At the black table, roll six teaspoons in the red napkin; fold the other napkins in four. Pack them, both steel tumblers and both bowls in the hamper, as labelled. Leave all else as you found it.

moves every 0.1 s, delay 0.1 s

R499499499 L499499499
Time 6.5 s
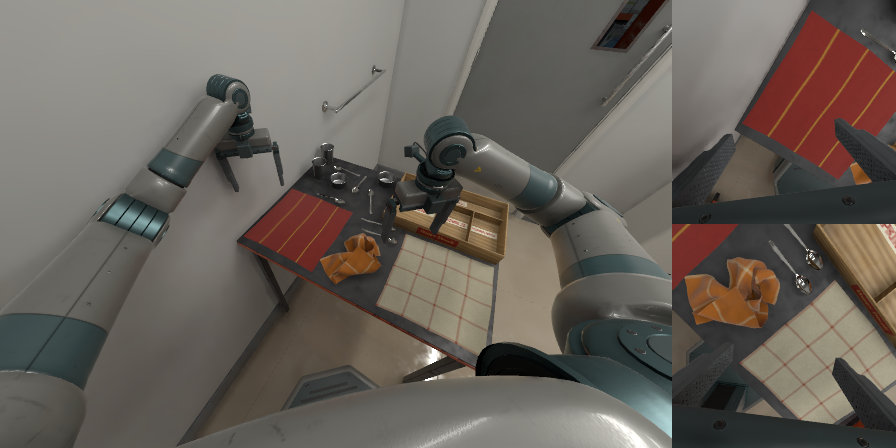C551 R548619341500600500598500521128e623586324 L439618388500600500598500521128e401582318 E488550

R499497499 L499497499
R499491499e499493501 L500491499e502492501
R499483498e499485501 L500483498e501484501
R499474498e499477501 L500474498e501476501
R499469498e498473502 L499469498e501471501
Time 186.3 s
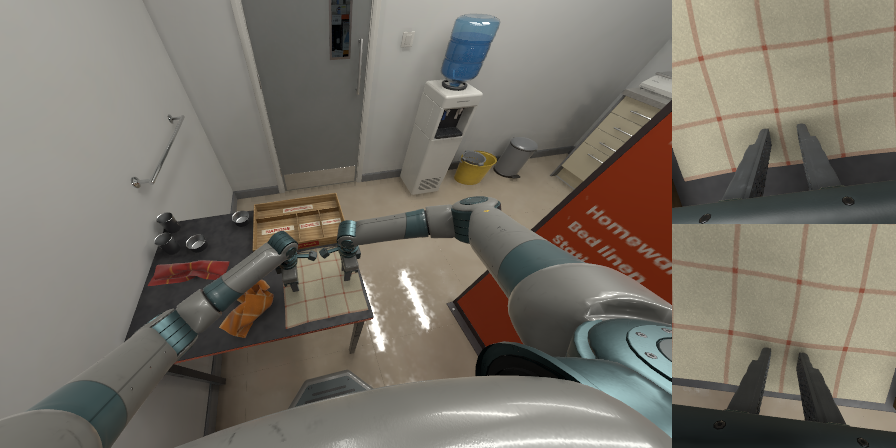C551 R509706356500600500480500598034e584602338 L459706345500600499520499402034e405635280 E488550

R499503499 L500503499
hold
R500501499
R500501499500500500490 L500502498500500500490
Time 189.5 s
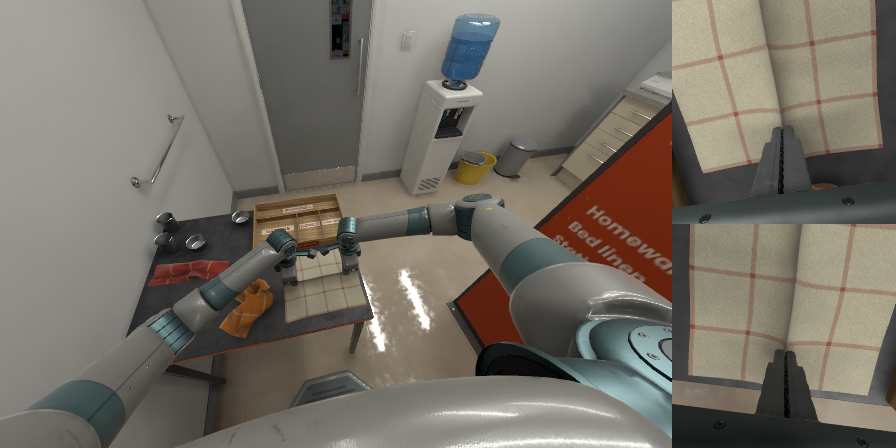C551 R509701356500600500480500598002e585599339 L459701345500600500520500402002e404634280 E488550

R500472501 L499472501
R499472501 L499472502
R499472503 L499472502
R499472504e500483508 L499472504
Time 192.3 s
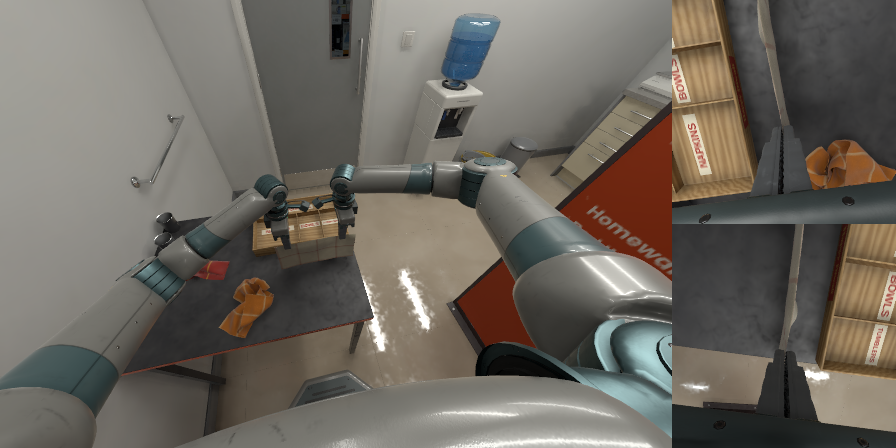C551 R505669376500600500480500598002e583581347 L455669365500600500520500402002e400612301 E488550

hold
hold
hold
hold
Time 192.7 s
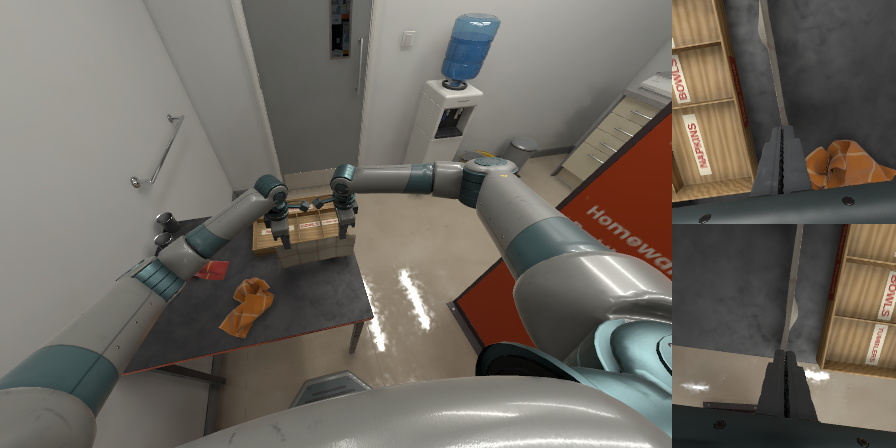C551 R505669376500600500480500598002e583581347 L455669365500600500520500402002e400612301 E488550

hold
hold
hold
hold
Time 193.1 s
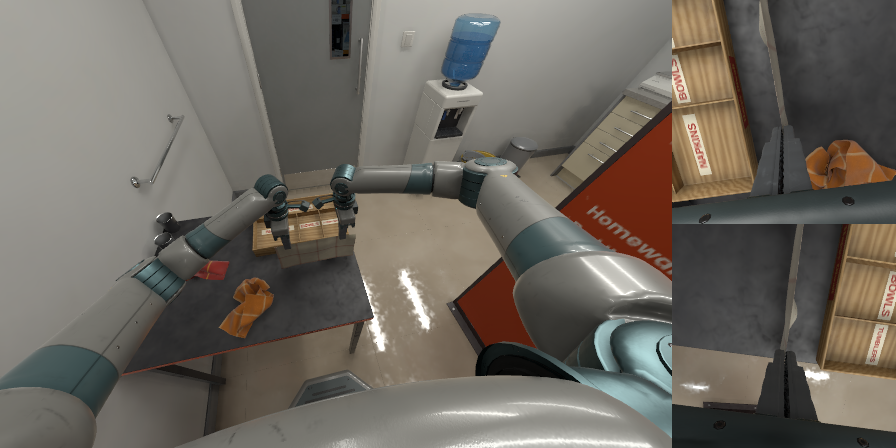C551 R505669376500600500480500598002e583581347 L455669365500600500520500402002e400612301 E488550

hold
R501502495501500500500 L500501495
R501505491502500500500 L501504491502500501500
R503508485503500500500 L502508486503500501500
R503509483504500500500 L503510482504500501500
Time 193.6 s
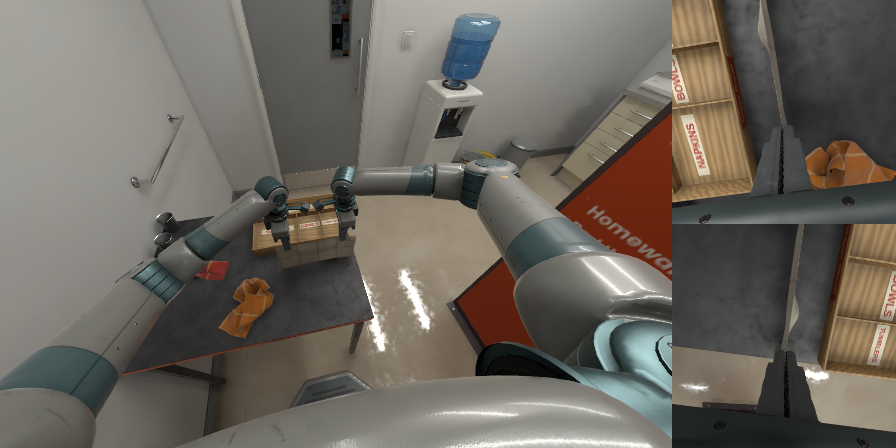C551 R506670374500600501480499598002e584581347 L456670363500600501520501402002e400613300 E488550

R504510481504500501500 L504511481504500501500
R503512481504500501500 L503512481504500501500
R504513482505500501500 L503513482504500501500
R503514483505500501500 L503514482505500501500
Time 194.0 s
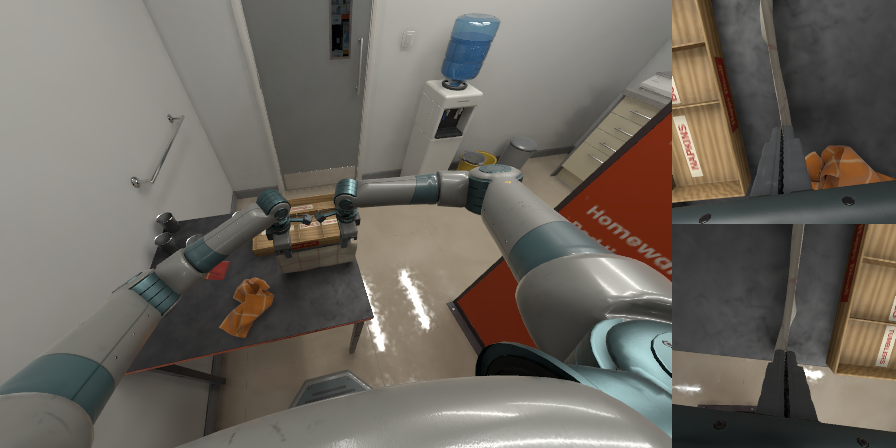C551 R507674369499600506480494598002e587584345 L457674358498600506520506402002e398617296 E488550

R503514483506500501500 L503514483506500501500
R503515483506500501500 L503515483506500501500
R503514483506500501500 L503515483506500501500
R503514483506500501500e506510494 L503515483506500501500
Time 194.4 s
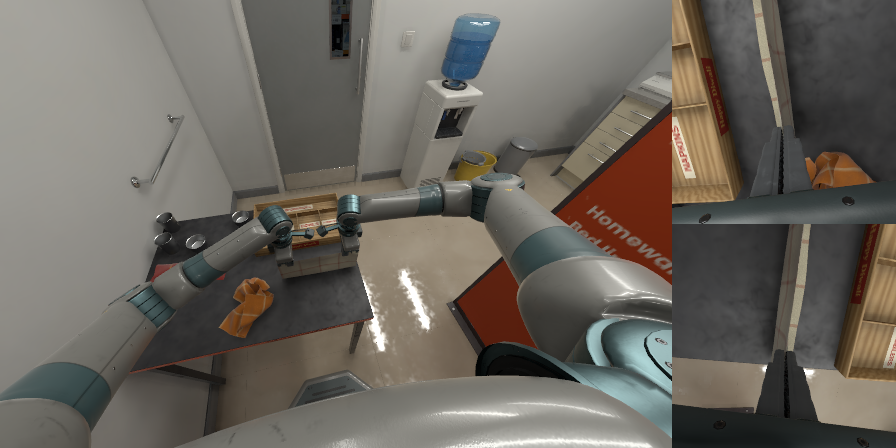C551 R508679363498599513481487597002e590588343 L458679352497599512520513403002e396621290 E488550

R503515483506500501500e507511493 L503514484506500501500
R503514484507500502500e505511493 L503515483506500501500
R503514484507500502500 L503515483506500501500
R503514483507500501500 L503515483507500501500
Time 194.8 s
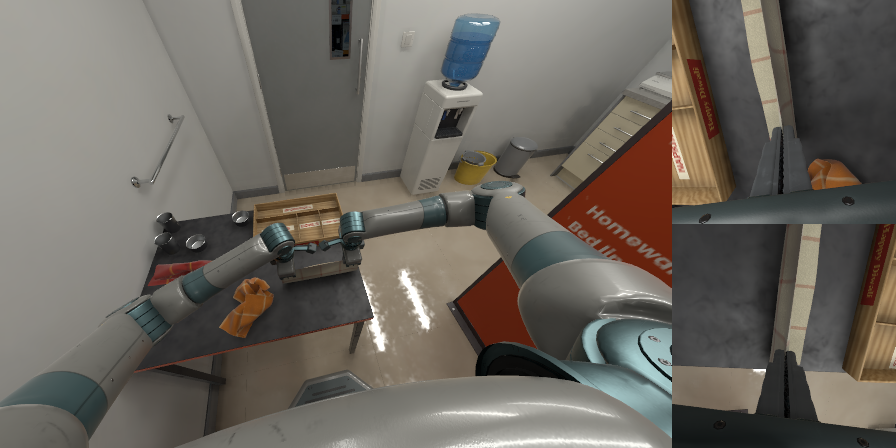C551 R509685358496598520481480596002e592592340 L459685347496598519520519404002e394625285 E488550

R503514484507500501500 L503514484508500502500
R503514483507500501500 L503514484508500502500
R503513484508500502500 L503513484508500502500
R503513484509500502500 L502513484508500502500
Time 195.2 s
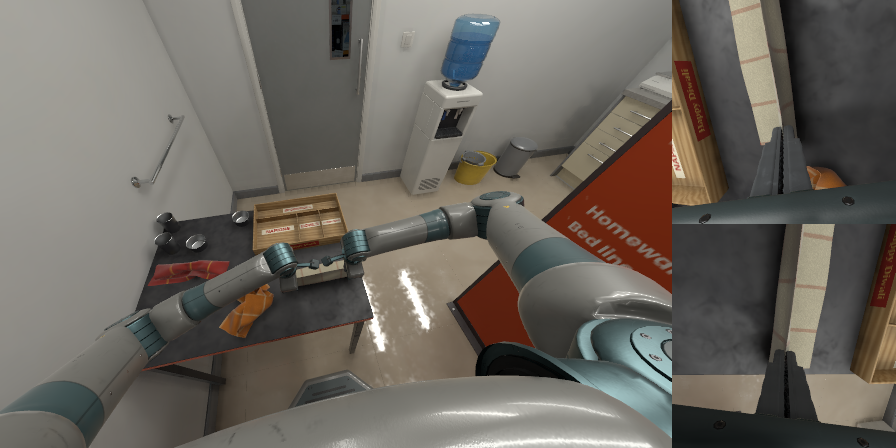C551 R510690353495596527481472594002e594597338 L460690342494596528520528406002e393630279 E488550

R503513485509500502500 L503513484509500502500
R503513484509500502500 L503513484509500502500
R503513484509500502500 L503513484509500501500
R503512484509500502500 L502512484509500501500
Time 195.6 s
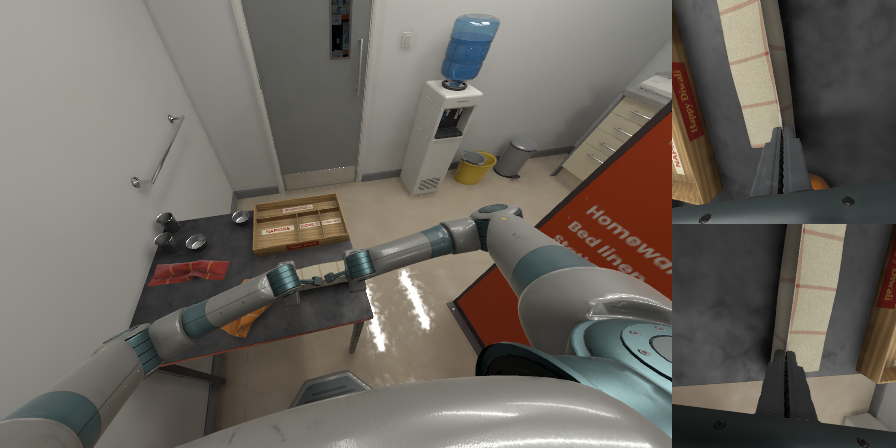C551 R511694348492593537482462591002e595603333 L461695337492593537519538409002e393633272 E488550

R503512484509500502500 L502512484509500502500
R503512484509500501500 L503512485509500502500
R503511485510500502500 L503512485509500502500
R503511485510500502500 L503511485509500502500
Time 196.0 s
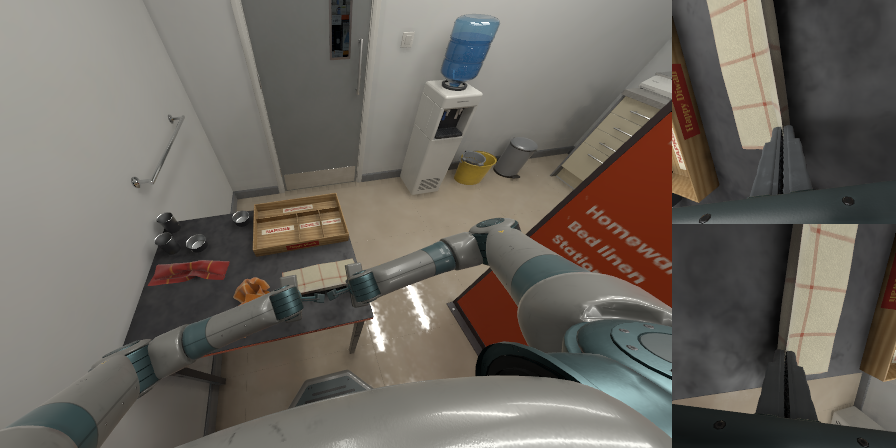C551 R512699343491588546483453586002e596610328 L462699333490588546518547414002e392637265 E488550

R503510486509500502500 L503510485509500502500
R503509486508500501500 L502509486509500502500
R502507488508500501500 L502508488508500502500
R502506489507500501500 L502506489507500501500
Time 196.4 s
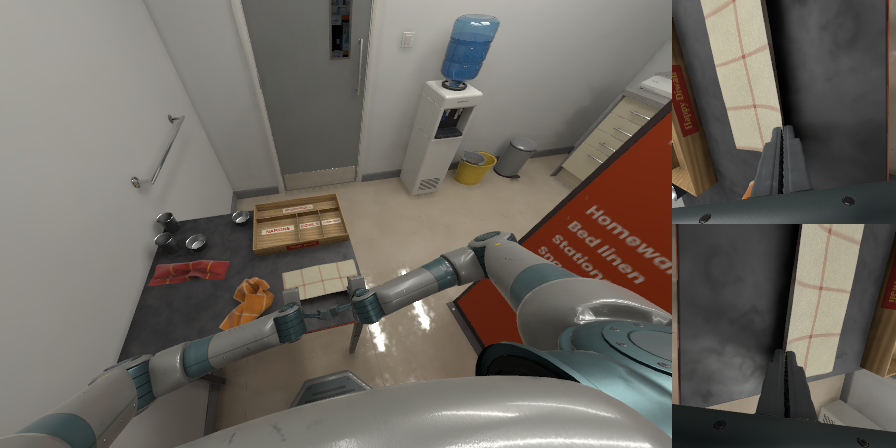C551 R513702339489583555484444581002e597616323 L463702328488583555517556419002e393640259 E488550

R502505491505500501500 L501504492505500501500
R501503493504500501500 L501503493504500501500
hold
hold
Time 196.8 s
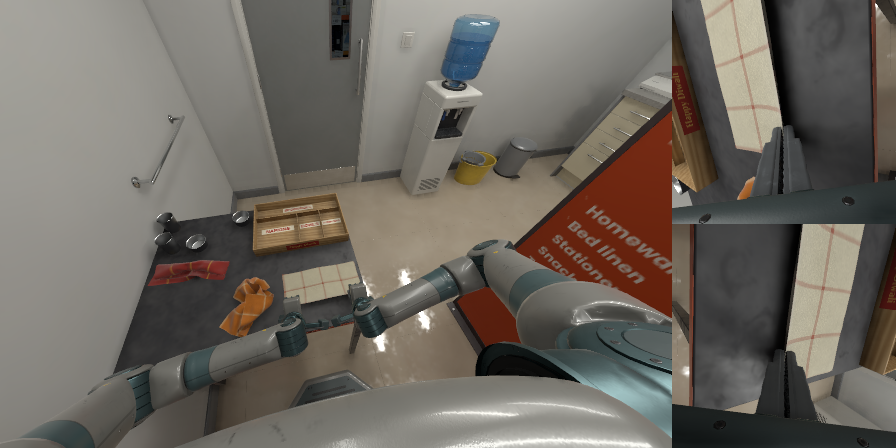C551 R513704336488579560484439578002e597620320 L463704326487579560516561422002e393642255 E488550

hold
hold
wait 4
R500498499500500500516 L499498499500500500516
R501498498e499497503 L500498498
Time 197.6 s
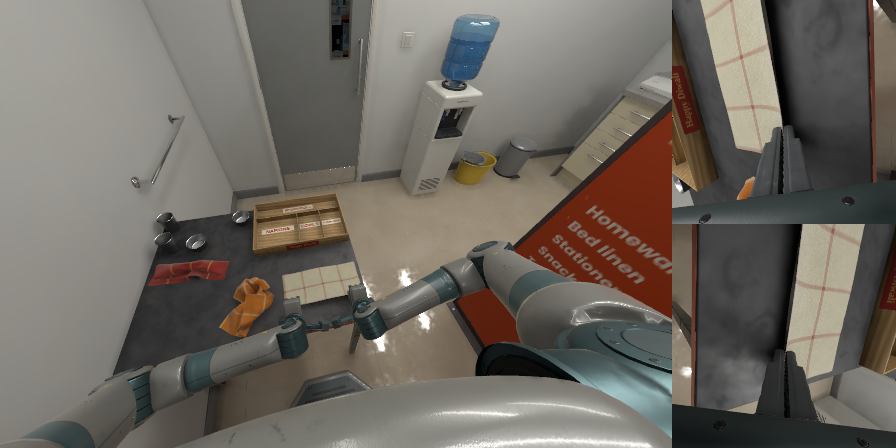C551 R513704336488579560484438577002e597621319 L463704325487579560516561423002e394642254 E488550

R501497498 L500497498
R500496497 L500496497
R500496497 L500496497
R500495496 L500495497
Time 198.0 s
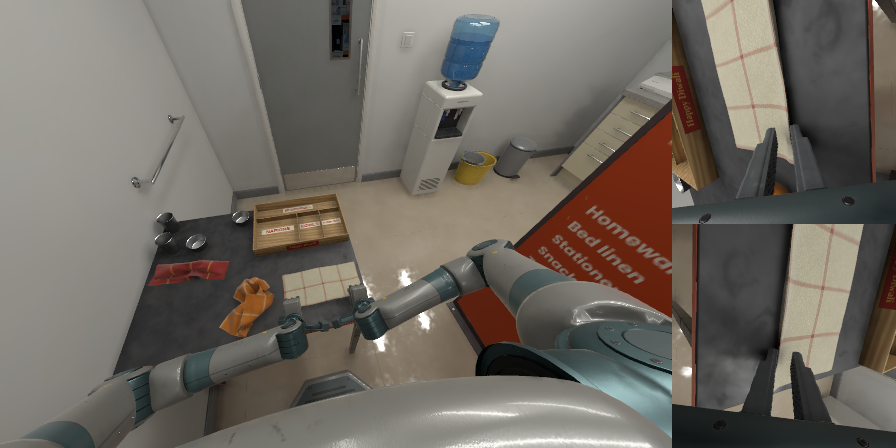C551 R514704336488579560484438577018e597620320 L463704325487579560516561423018e394642254 E488550

R501491494 L501492494
R502487490 L502488491
R503482486 L502483487
R503480484499501500503 L500479484499500499503
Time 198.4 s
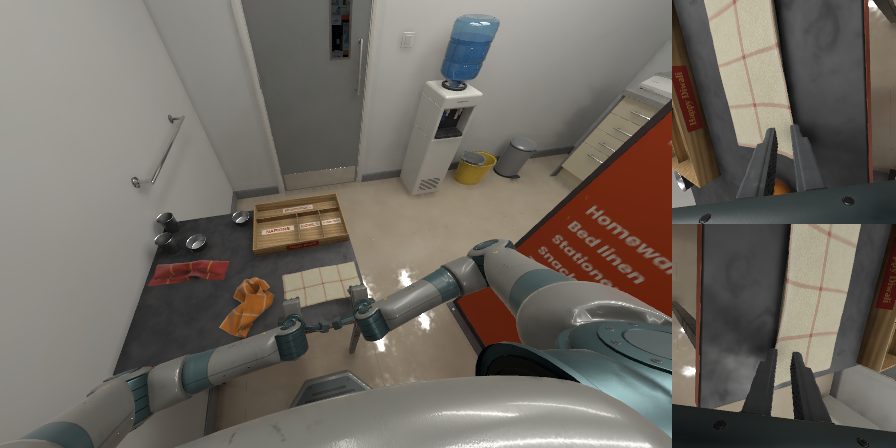C551 R514701334488579560484439577018e597620320 L464702323487579560516561423018e393642254 E488550

R501481488498504501500 L496478484497499498500
R499485492496506502503 L489479486495497497505
R495490498493510503500 L480480488491495496500e482490503
R493494502490513504503 L473479490488493494504e476485505
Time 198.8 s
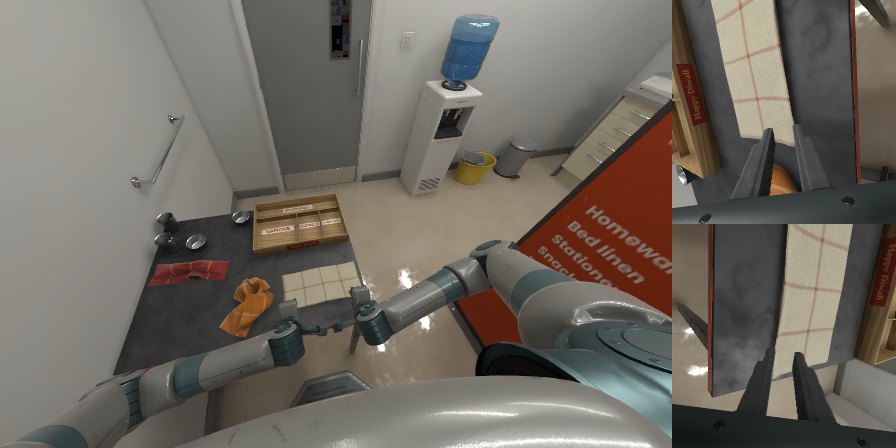C551 R514695330489580559487440579023e598620319 L463695319488581558518559421024e391642252 E488550

R491495505488515505500 L466478491485492493500
R490495506487516506503e492496508 L464477491484491492500
R490495505487517506500 L463477491484490492500
R489495505487517506503 L464478493484489493500
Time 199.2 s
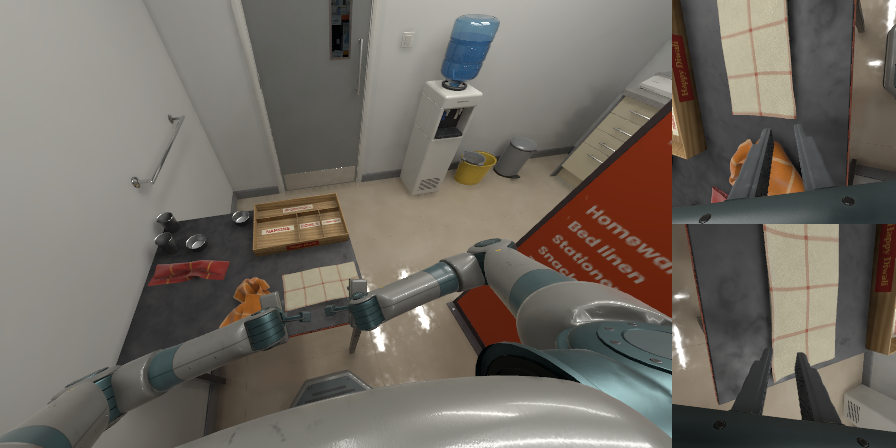C551 R512693332493586550504450587029e597619321 L453688316491589544529544415028e382636253 E488550

R490495504486517506500 L466481497485488494500
R490495505486516506504 L468484500486487494503
R490495506487517506500 L470486502487487495500
R489495506488517505500 L472486503487487495500
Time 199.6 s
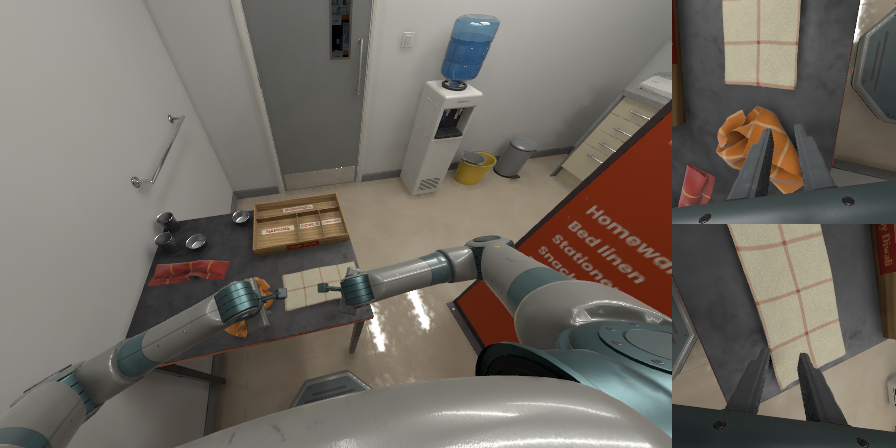C551 R509692333495593536525466591036e595619322 L441681314494596526543526414030e374629254 E488550

R488497506489518504500 L475487503488488496500
R487498506491519504500 L478489503489489496500
R486500506493520503500 L481490502491490497500
R486501507494521502500e480507501 L483491501492492497500
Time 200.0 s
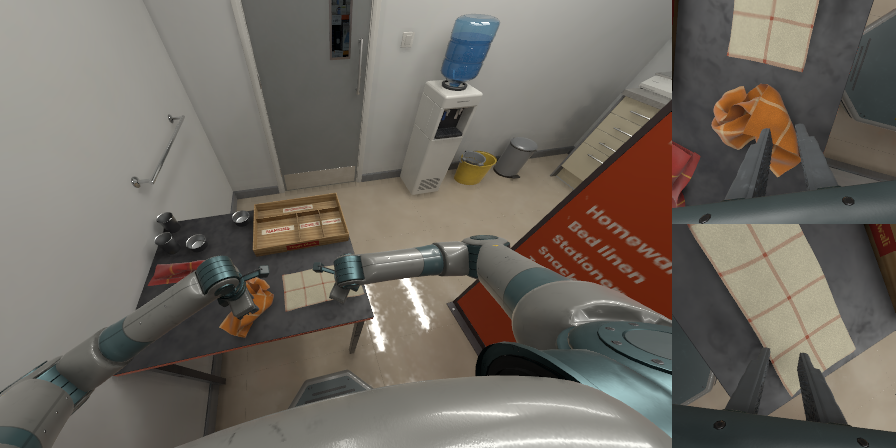C551 R504691336496597525545480587036e591619323 L432677316496599511557511418031e370625256 E488550

R486501507494521502500e479507501 L486492501494493498500e492489505
R486501508494522502500e479507501 L488493501495494498500e490487507
R486502507494522502500e479508500 L491495501496495499500e490486508
R485502507495521502500 L493496500497496499500e491487507
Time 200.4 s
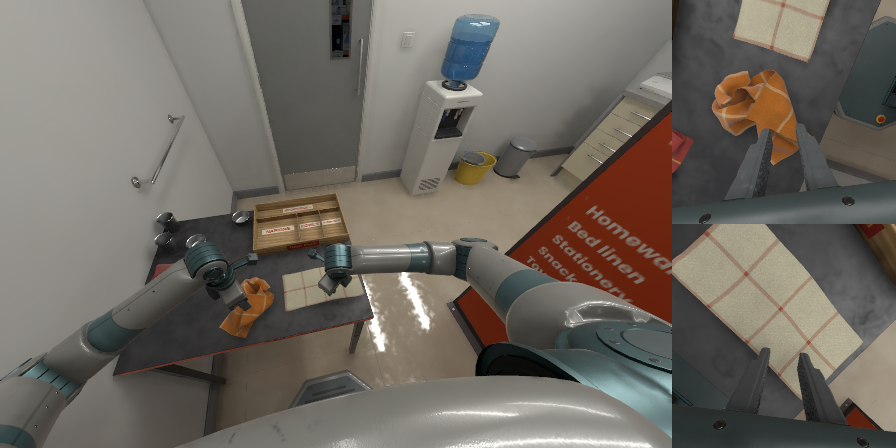C551 R500692338499598518565487575036e585622323 L427675316499600503564503423031e367622257 E488550

R485501507495521502500 L496497500498498499500
R486501507495521501500
R486501506495521501500
R486501506495520501500
